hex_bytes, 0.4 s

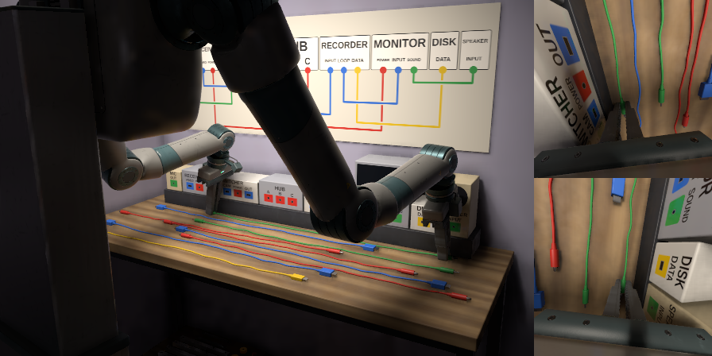R 426 498 1171, 19 96 22, 53 -29 79, 11. L -194 499 1577, -18 96 23, -55 10 -83, 11. Base. Camera 515, -1 24 97, 100 3 0

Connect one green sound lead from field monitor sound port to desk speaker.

81382F6AC7F47FE800FFF7C481B6B18AB8087CEFF5800800800
